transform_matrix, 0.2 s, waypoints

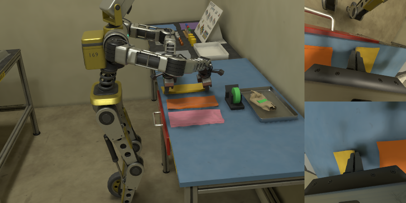R 521 -51 906, 18 45 -87, -1 -89 -46, 2. L 298 -48 907, -6 39 -92, 0 92 39, 2. Base. Camera 122 -1800 1713, 5 90 -44, 99 -8 -6
right matrix: 0.984 -0.010 0.179 0.521 -0.091 -0.888 0.451 -0.051 0.155 -0.460 -0.874 0.906; gripper: 0.002
left matrix: -0.998 0.005 -0.062 0.298 -0.020 0.920 0.391 -0.048 0.059 0.391 -0.918 0.907; gripper: 0.002
base: 0.000 0.000 0.000

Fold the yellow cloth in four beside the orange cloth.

right matrix: 0.983 -0.009 0.183 0.522 -0.093 -0.885 0.457 -0.057 0.158 -0.466 -0.870 0.900; gripper: 0.000
left matrix: -0.998 0.006 -0.063 0.297 -0.020 0.915 0.403 -0.054 0.059 0.404 -0.913 0.902; gripper: 0.000
